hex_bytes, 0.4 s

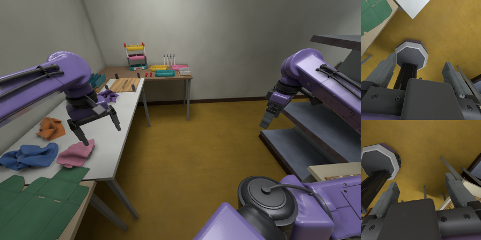R 360 330 406, 0 100 0, 76 0 66, 94. L -268 320 316, 0 100 0, 76 0 66, 94. Base. Head -41 39. Camera 634, 0 64 77, 100 0 0

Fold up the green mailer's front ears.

800800800800800800000800800800800800800000C437F87C4800800
